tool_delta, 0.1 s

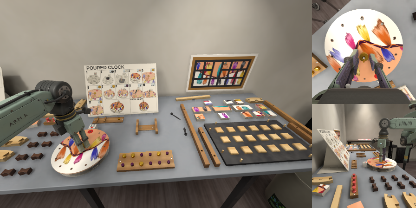R -314 435 353, 0 100 0, -87 0 49, 30. Base. Camera 1362, 0 55 83, 100 0 0

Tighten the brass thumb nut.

R500500500500500493500 B500500500
